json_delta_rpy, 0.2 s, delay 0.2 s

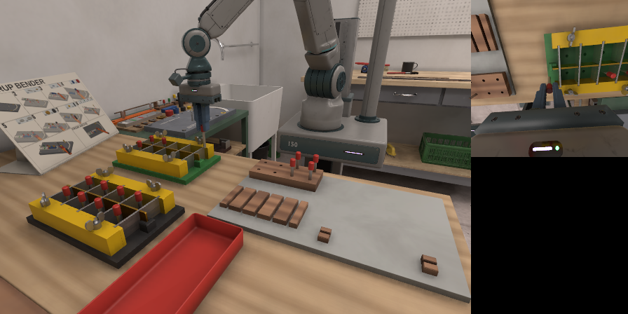R 419 -270 142, 0 0 -100, -1 -100 0, 12. Base. Camera 1043 167 371, -81 -43 -40, -46 89 -3

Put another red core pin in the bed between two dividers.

{"arm": {"position": {"x": 11.9, "y": -48.4, "z": -0.1}, "grip": 0.00}}
